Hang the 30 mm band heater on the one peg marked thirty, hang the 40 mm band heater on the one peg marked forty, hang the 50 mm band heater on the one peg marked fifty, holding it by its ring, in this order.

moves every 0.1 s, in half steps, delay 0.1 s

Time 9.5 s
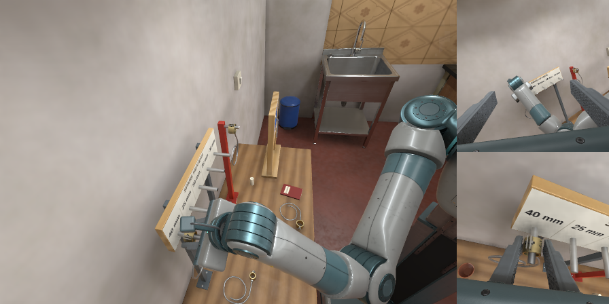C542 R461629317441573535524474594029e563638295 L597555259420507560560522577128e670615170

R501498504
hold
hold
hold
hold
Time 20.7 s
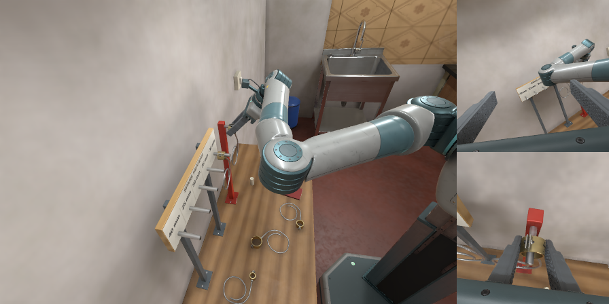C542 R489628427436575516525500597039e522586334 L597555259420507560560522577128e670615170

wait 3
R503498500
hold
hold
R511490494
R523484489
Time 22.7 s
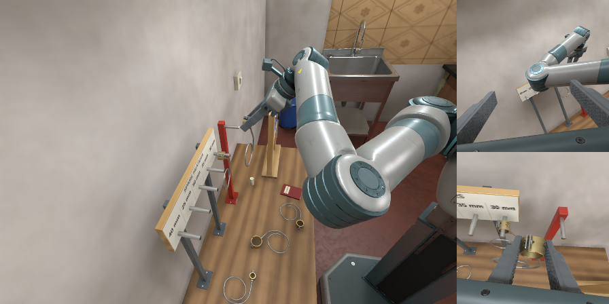C542 R503603399438575523535500594039e540574305 L597555259420507560560522577128e670615170

R473430392499508501500e556558431
R471444385499506501500e544584442
R469462379499504501500e537594455
R467478375e536598462
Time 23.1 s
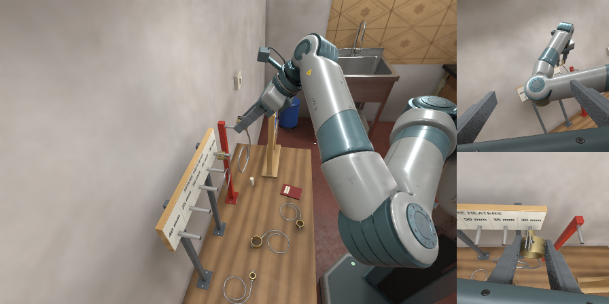C542 R498591379439575526539500592039e551581292 L597555259420507560560522577128e670615170

R466498374e537594469
R467514375e538596474
R469534377500494500500e540602478
R470550381500492500500e534612489
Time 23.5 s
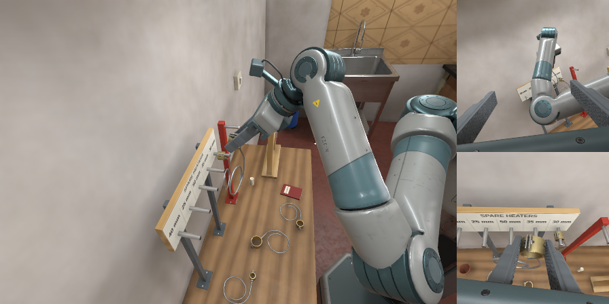C542 R493590356439575527540500592039e558597286 L597555259420507560560522577128e670615170

R470564387499490501500e524622507
R470574392497490500500e514632526
R473586401497488500500e517628531
R474594405497488500500e521620533
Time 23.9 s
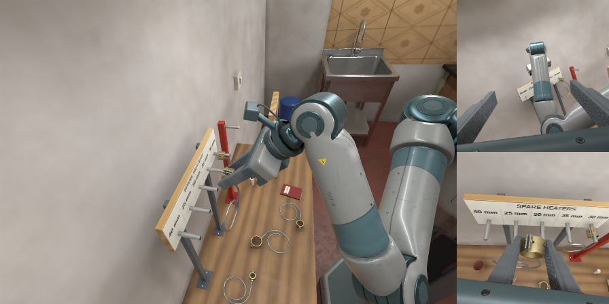C542 R488601335438575524536499593039e563617286 L597555259420507560560522577128e670615170

R475598409497486500500e525612534
R475598412499486499500e524602536
R468592422499486499500e512590544
R460582436499488499500e508570540
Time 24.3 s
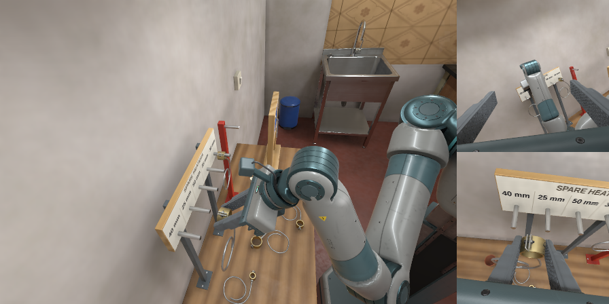C542 R483618318437575520529499596039e568637291 L597555259420507560560522577128e670615170

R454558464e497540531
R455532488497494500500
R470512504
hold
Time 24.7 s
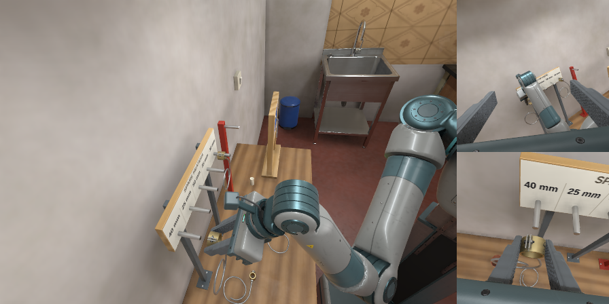C542 R476628312436575517525500597039e568646297 L597555259420507560560522577128e670615170

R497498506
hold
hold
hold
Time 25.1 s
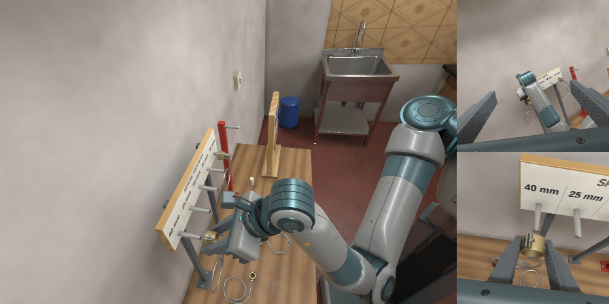C542 R475628312436575516524500597039e567646297 L597555259420507560560522577128e670615170

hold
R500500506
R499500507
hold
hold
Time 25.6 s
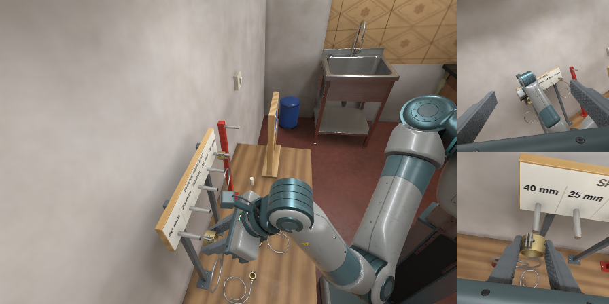C542 R474628312436575516525500597039e567646297 L597555259420507560560522577128e670615170

hold
R489502508
R474506511
R460506514
R453504515
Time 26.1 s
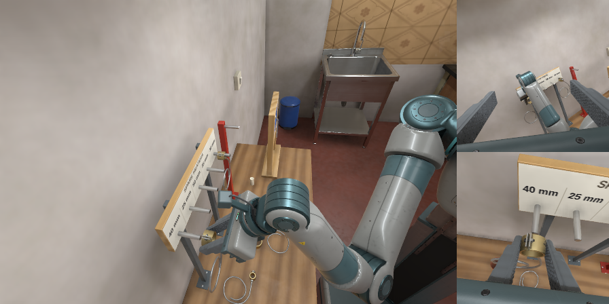C542 R472629313436575516525500597039e566646298 L597555259420507560560522577128e670615170

R450502515
R452502516
R463508514
R474514511
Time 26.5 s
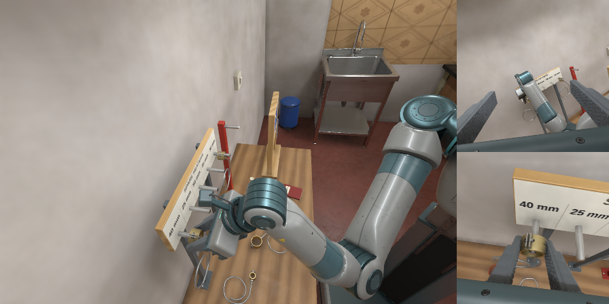C542 R464630315436575516525500597039e561644301 L597555259420507560560522577128e670615170

R487512507
hold
hold
hold
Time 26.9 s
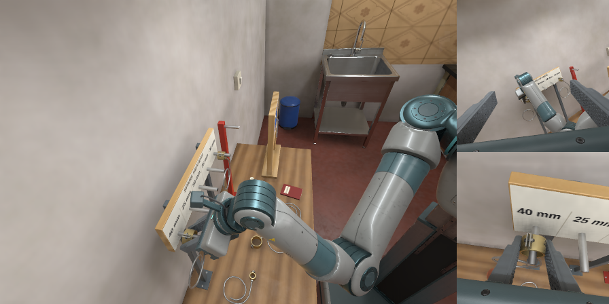C542 R460632316436575516525500597039e560644302 L597555259420507560560522577128e670615170

hold
R501498504
hold
R501498504500500500527
hold
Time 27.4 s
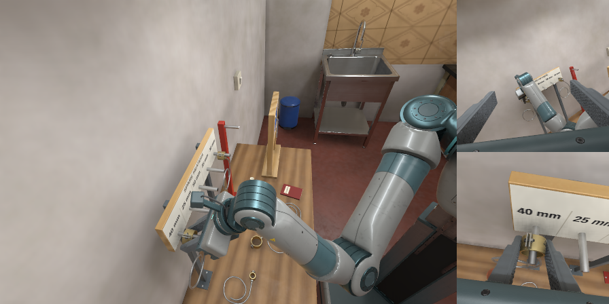C542 R460632316436575516524500597039e560644302 L597555259420507560560522577128e670615170

hold
hold
hold
hold
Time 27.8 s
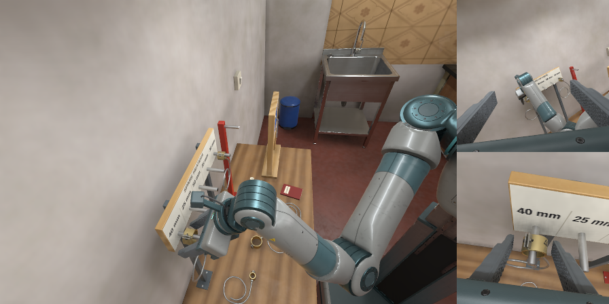C542 R460632316436575516524500597066e560644302 L597555259420507560560522577128e670615170

hold
hold
hold
hold
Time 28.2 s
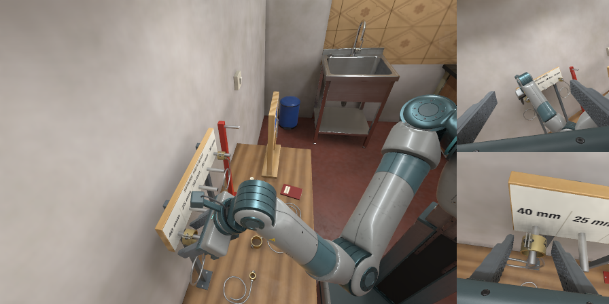C542 R460632316436575516524500597066e560644302 L597555259420507560560522577128e670615170

hold
hold
hold
hold
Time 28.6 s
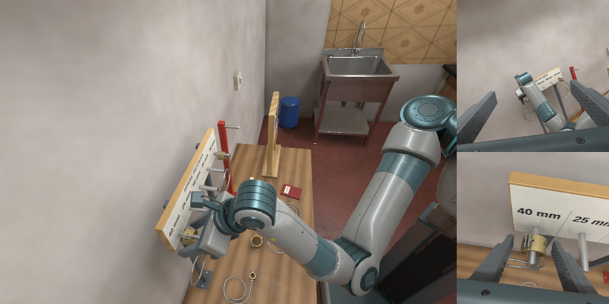C542 R460632316436575516524500597066e560644302 L597555259420507560560522577128e670615170

hold
hold
hold
hold
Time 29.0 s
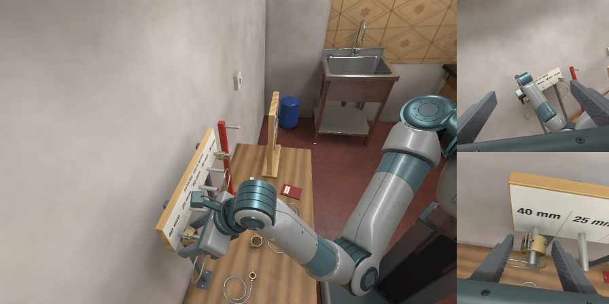C542 R460632316436575516524500597066e560644302 L597555259420507560560522577128e670615170

hold
hold
hold
hold
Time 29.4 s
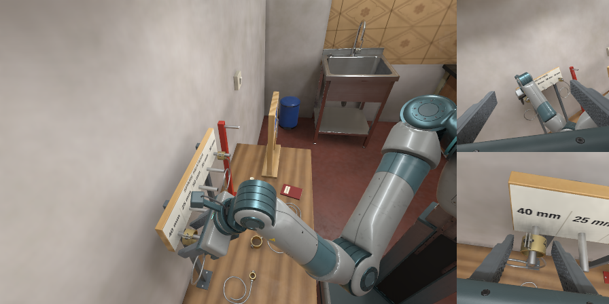C542 R460632316436575516524500597066e560644302 L597555259420507560560522577128e670615170

hold
hold
hold
hold
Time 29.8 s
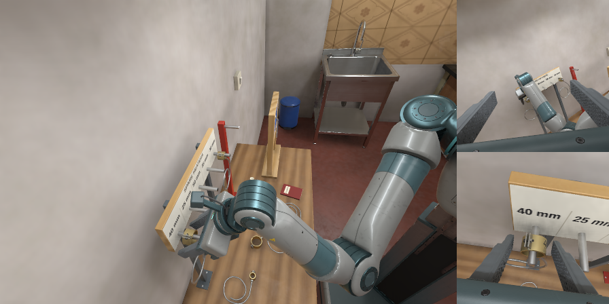C542 R460632316436575516524500597066e560644302 L597555259420507560560522577128e670615170

R511484500
R525468497
R547444491e502480482
R564432491501502501500
R581442499504506507500
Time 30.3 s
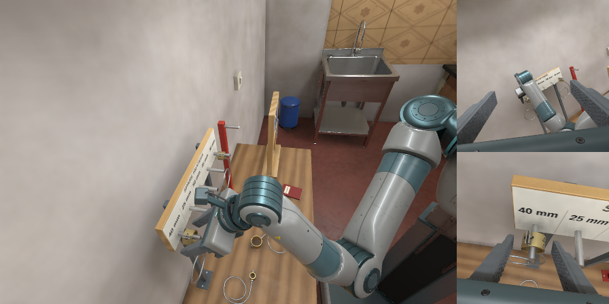C542 R464627315436575516524500597066e560643300 L597555259420507560560522577128e670615170

R592468514510512513503
R589518536514518520500e571586509
R580560553520522526500e574632556
R569590567522522529500e587658589
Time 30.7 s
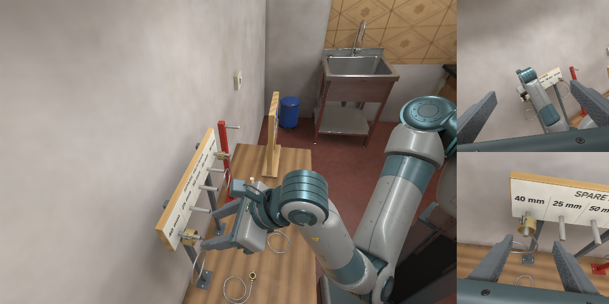C542 R479621316432569523530498595069e568647297 L597555259420507560560522577128e670615170

R563598570522518531500e592662614
R560600567522510531500e602652630
R559600566522504531500e606642651
R557600564522496529503e617624662
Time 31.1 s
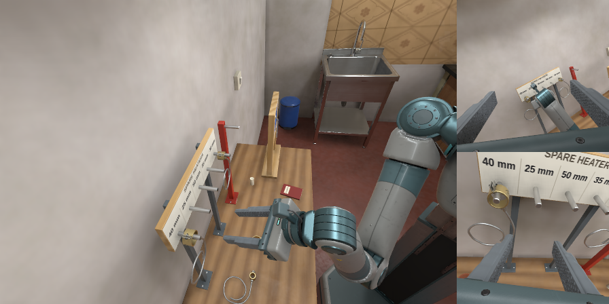C542 R490637327424551539541493591069e583675316 L597555259420507560560522577128e670615170

R556602563521488527504e628604671
R553602560520482523500e633582681
R550604560517476520500e632560692
R546606558515470516500e625536705
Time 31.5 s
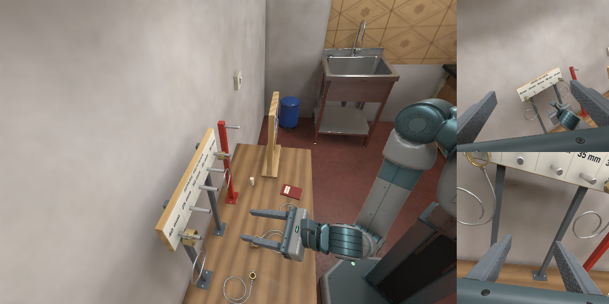C542 R500655338414532540538488592073e605695346 L597555259420507560560522577128e670615170

R545608557513464510500
R545610557508460503500
R542612557506456497503
R539610554502456490500
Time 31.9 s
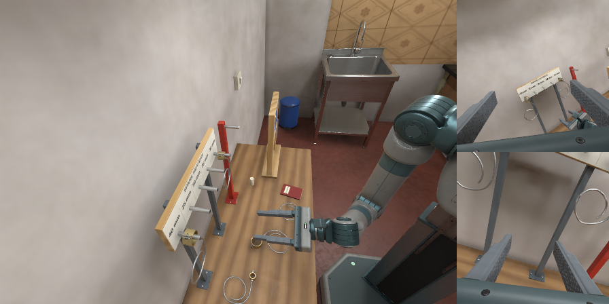C542 R508674348406523524520482596073e627699383 L597555259420507560560522577128e670616170

R538610553499456484500
R535604550497458477500
R533602548496460473500
R531596546495464469500
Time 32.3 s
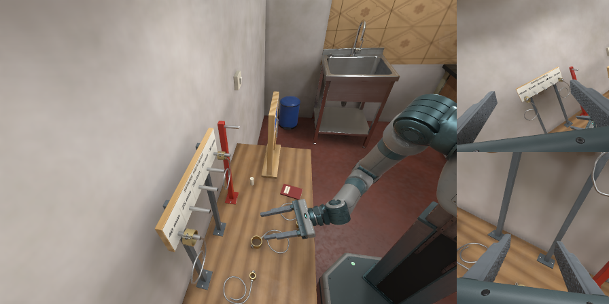C542 R514694357405530498492481598076e637687418 L597555259420507560560522577128e670616170

R529594544493466467503e446392654
R528588543493468465500e409376650
R524590541495470463504e380366637
R510592530493474465500e362380602
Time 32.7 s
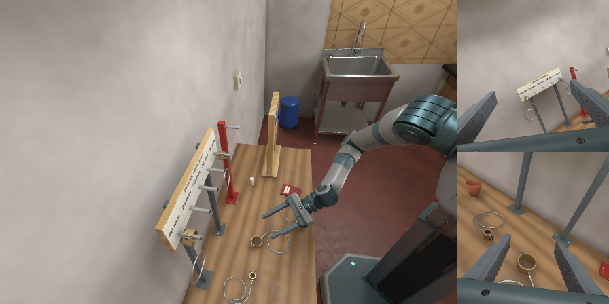C542 R519711364415547477468489594076e630669446 L597555259420507560560522577128e670616170

R494592520495478469500e357404562
R482574507497486477500e378440527
R476550498e408468503
R483524494
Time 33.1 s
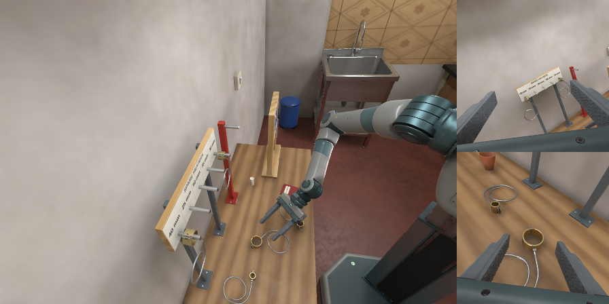C542 R519727368429560464455499589080e607652459 L597555259420507560560522577128e670616170

hold
hold
hold
hold
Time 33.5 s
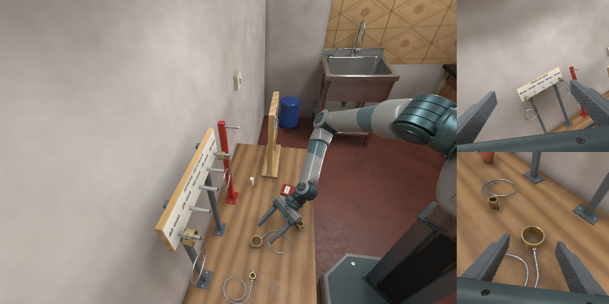C542 R517730368430562464454500589080e601650458 L597555259420507560560522577128e670616170

hold
hold
hold
hold
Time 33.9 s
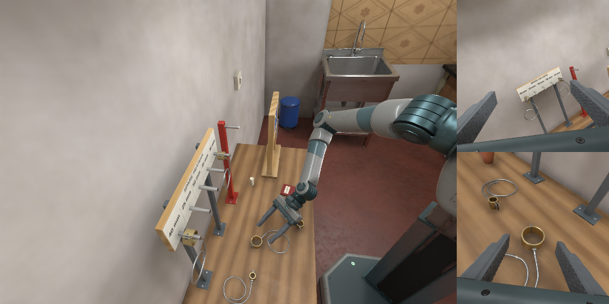C542 R517730368430562464454500589080e601650458 L597555259420507560560522577128e670616170

hold
hold
R503498497
R504498496
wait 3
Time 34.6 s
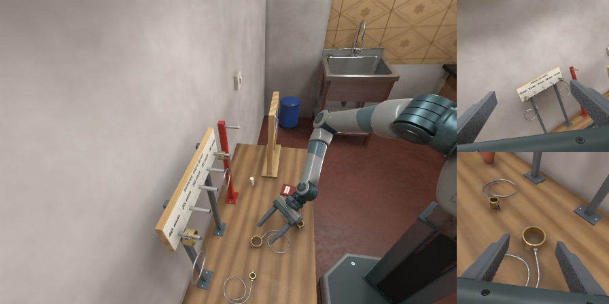C542 R517730367430562464454500589080e601651458 L597555259420507560560522577128e670616170

R489508494e475500494
R476520490e456504487
R459534484e437506478
R454540481e431510470
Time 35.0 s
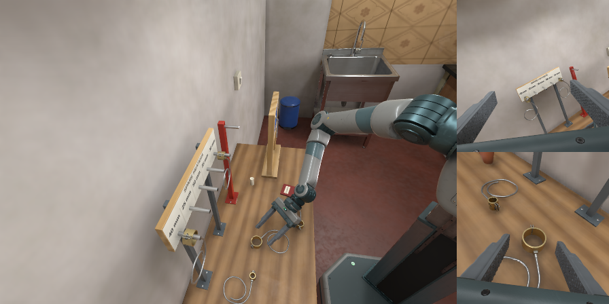C542 R514732366430562464454500589080e598651457 L597555259420507560560522577128e670616170

R455538480e437508470
R465530484e455510474
R482516490e476508484
Re490504493
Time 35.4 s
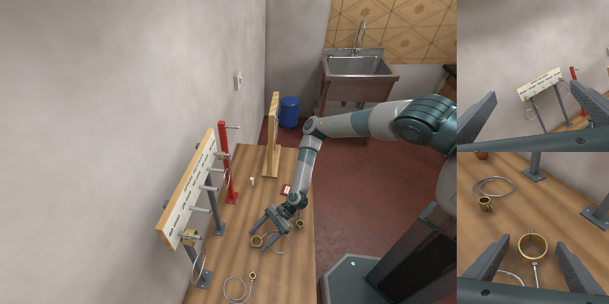C542 R506739362430562464454500589080e588653452 L596555259420507560560522577128e670616170

hold
R501498501499500499460
R500498500499500499460
R500498500500500500460
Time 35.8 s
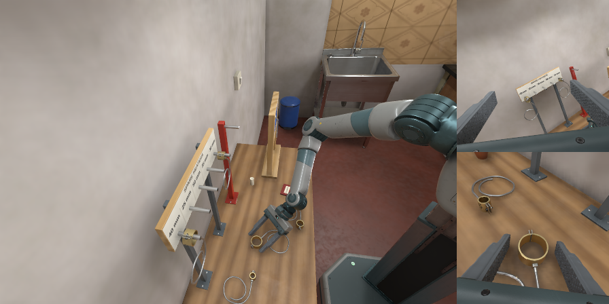C542 R506739362431562464454500589062e587654451 L597555259420507560560522577128e670616170

R501498499500500500460
R503498500500500500490
R503498500500500500490
R503498500500500500490
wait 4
R501480501
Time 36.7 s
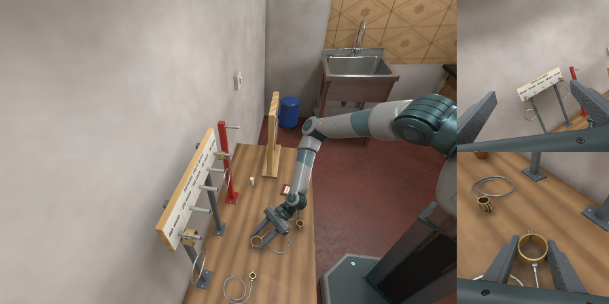C542 R506739362431562464454500589049e586653451 L597555259420507560560522577128e670616170

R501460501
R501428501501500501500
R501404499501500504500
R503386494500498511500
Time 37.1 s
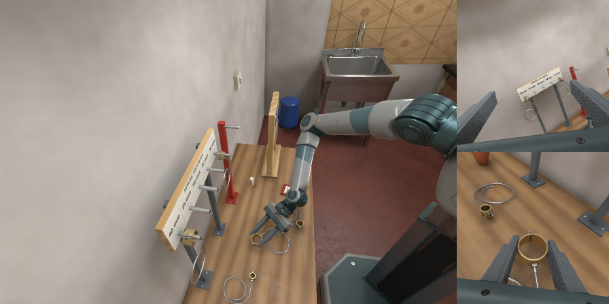C542 R506731362430562464454500589049e584649453 L597555259420507560560522577128e670616170

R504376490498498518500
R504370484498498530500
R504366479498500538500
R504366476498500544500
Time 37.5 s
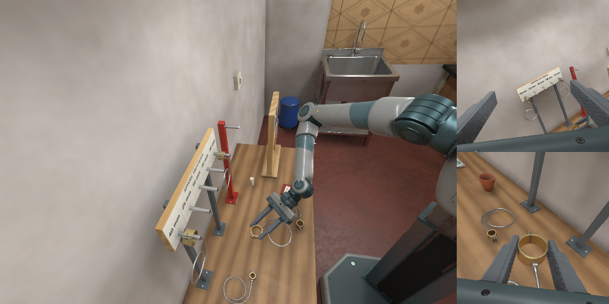C542 R506710360424553463453495588049e582639458 L597555259420507560560522577128e670616170

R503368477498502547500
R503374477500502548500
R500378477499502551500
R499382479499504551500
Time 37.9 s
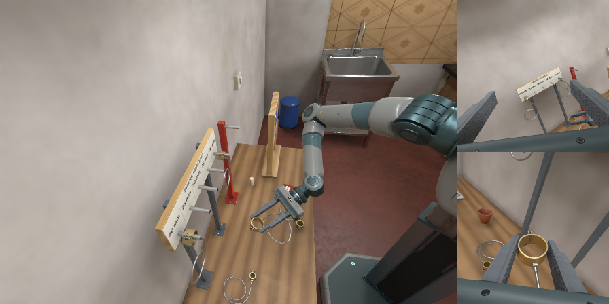C542 R507688356412531463457483588049e587642460 L597555259420507560560522577128e670616170

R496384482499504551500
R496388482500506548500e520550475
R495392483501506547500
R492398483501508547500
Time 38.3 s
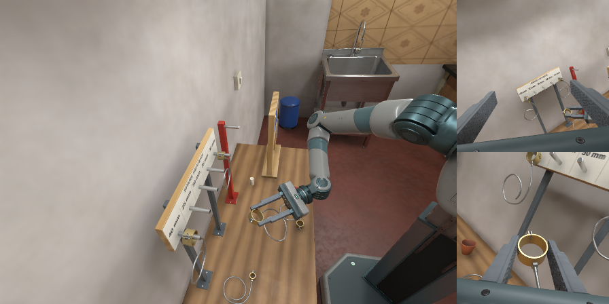C542 R506668353406504466466471590049e593650457 L597555259420507560560522577128e670616170

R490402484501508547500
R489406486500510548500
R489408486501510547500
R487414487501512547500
